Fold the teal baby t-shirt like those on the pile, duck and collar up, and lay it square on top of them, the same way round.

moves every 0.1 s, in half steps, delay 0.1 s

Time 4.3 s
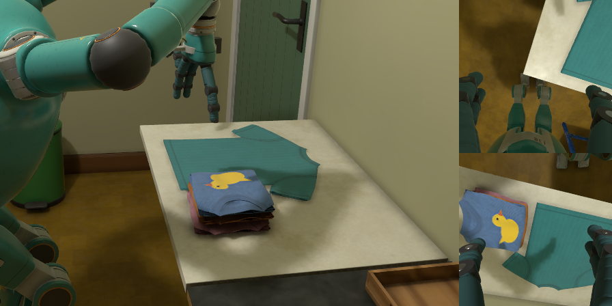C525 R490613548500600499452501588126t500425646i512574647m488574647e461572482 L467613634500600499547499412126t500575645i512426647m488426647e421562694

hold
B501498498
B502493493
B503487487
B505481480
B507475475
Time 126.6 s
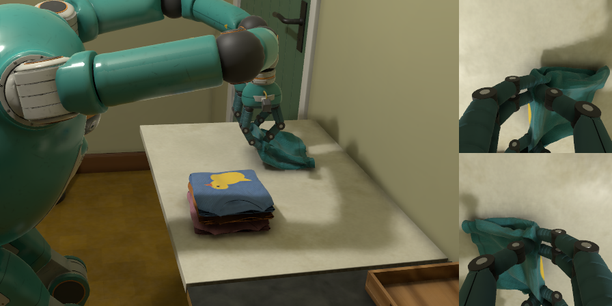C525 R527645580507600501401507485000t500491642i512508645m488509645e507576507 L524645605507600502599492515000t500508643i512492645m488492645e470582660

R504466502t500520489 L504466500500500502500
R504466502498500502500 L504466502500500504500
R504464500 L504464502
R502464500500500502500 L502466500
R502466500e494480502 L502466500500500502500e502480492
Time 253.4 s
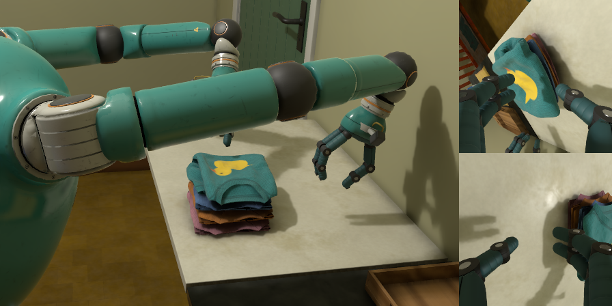C525 R559638524461591490410460486044t500469645i512530646m488530647e526581480 L504633556501576435534561572052t500535645i512466646m488466647e433603615

L494514498485474513500t500501500m500499500
L496514496485476513500i500499500
L498516492485476513500
L498516490484474511500
L497514488484474511500
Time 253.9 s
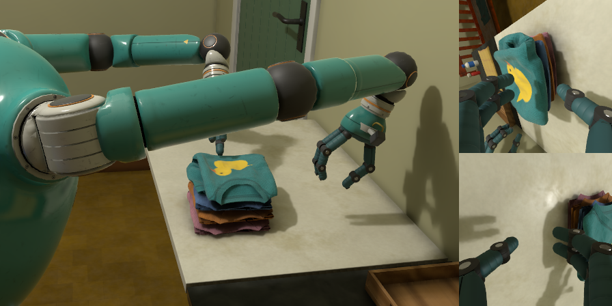C525 R559638524461591490410460486044t500469645i512530646m488530647e526581480 L503638555509566425508574567054t500536645i512465646m488465646e426610619

R500500500 L499514486485476513500
L501516486485478513500
L502510492490486506500
hold
L500500500
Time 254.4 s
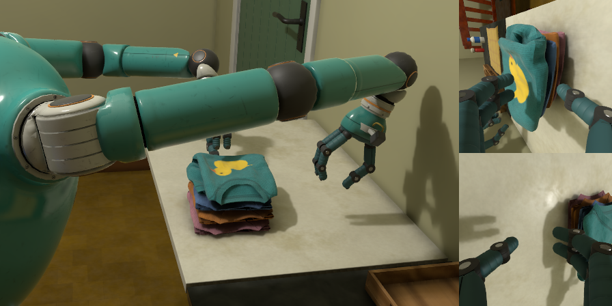C525 R559638524461591490410460486044t500469645i512530646m488530647e526581480 L503641552519557420487582556055t500536645i512465646m488465646e421615621

hold
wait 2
L500500496
L502500492
L504502490500498502500
L504502490
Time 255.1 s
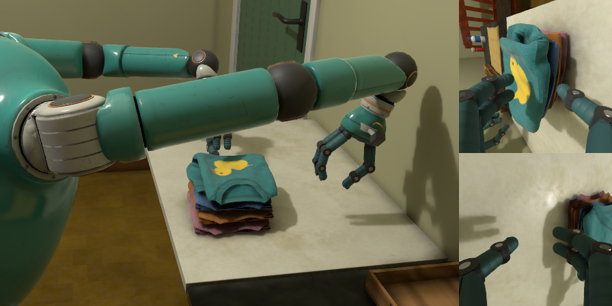C525 R559638524461591490410460486044t500469645i512530646m488530647e526581480 L503641551519557420487582556055t500536645i512465646m488465646e421615621

L504500490
L503500488
L503500488
L504500490
L502500490
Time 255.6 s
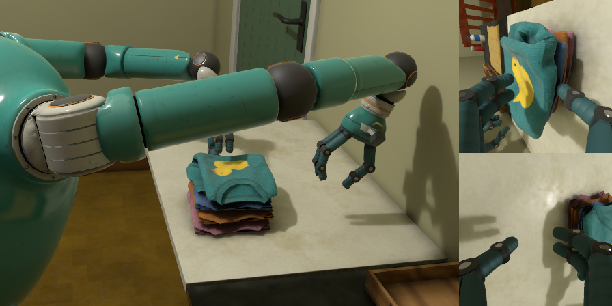C525 R559638524461591490410460486044t500469645i512530646m488530647e526581480 L504641548519558420486582556055t500536645i512465646m488465646e422615620

L502500492
L502500492
L502500492
L500500492
L500500492
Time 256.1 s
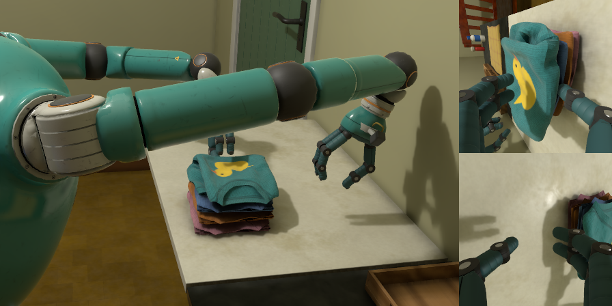C525 R559638524461591490410460486044t500469645i512530646m488530647e526581480 L504641545519558420486582556055t500537645i512465646m488465646e424615619

L500500492
L498500494
L498500496
L498502496
L498502496
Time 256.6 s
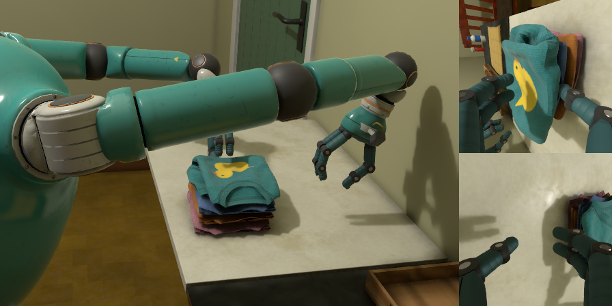C525 R559638524461591490410460486044t500469645i512530646m488530647e526581480 L504641544519558420486582556055t500537645i512465646m488465646e424615619

L498500496
L498500498t500501500
hold
hold
L497500514
L493498526
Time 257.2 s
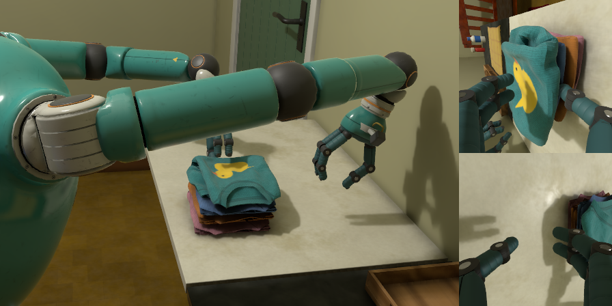C525 R559638524461591490410460486044t500469645i512530646m488530647e526581480 L504641543519558420486582556055t500537645i512465646m488465646e424615619

L493496526
L495496518i500499500m500499500
L496490508508500502500
L498480502518502503500t500502500i500497500m500497500
L496468496522502505500
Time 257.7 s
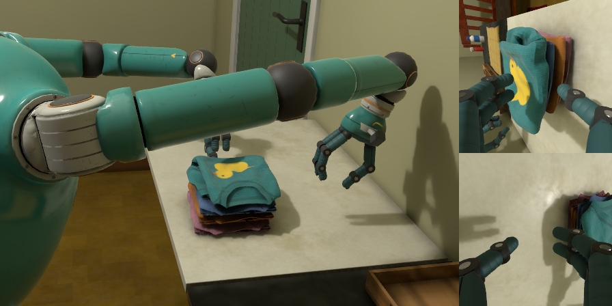C525 R559638524461591490410460486044t500469645i512530646m488530647e526581480 L502640549519559422486580558056t500537645i512464646m488464646e421613621

L494460494522500505500t500503500i500497500m500497500
L492456494522502505500
L490458494522502505500t500503500i500497500m500497500
L492464494520502505500
L492472494520502505500t500503500i500497500m500497500
